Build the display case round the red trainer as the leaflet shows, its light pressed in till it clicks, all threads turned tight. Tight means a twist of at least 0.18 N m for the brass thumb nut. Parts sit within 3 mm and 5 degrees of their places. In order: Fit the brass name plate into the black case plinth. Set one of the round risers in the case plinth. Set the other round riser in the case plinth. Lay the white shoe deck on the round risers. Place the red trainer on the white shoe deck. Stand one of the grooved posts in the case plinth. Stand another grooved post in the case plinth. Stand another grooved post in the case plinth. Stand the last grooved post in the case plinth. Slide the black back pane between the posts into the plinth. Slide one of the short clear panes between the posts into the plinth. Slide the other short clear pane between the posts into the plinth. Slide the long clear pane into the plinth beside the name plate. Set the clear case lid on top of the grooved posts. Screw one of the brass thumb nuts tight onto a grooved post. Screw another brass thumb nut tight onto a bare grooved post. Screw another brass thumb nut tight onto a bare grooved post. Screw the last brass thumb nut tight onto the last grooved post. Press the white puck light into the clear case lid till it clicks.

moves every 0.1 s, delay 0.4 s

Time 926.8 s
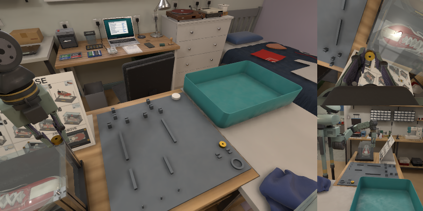C540 R426584314500600500419500441024e406547229 E471541

R501500499500556501500e500500500
R500500499500556500500e500500499
R500500499500554500500e499502500
R500500499500555501500e500500499
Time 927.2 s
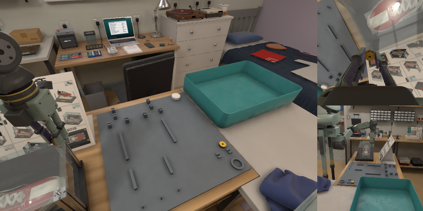C541 R426584314500600500401500517024e406548229 E471541

R500500499500555501500e500501500
R500500499500555501500e500500499
R500500499500555500500e502496497
R500500498501555500500e501498498
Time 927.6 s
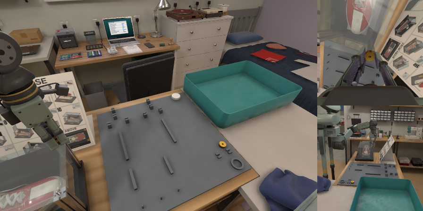C540 R426584314500600500436500577024e406548229 E471541

R500500498501556500500e500501498
R499499499500555501500e500500499
R499499499500556501500e499503500
R499499499501555501500e500501499
